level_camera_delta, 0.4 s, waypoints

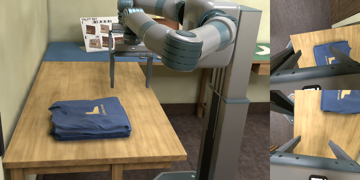R -41 458 1669, 0 100 0, -99 0 -15, 128. L 3 437 1155, -1 100 -1, -99 -1 -15, 128. Base. Camera 710, 2 37 93, 100 -5 0

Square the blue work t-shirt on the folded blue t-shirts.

R503500504500500500500 L503500499500500500500 B500500500
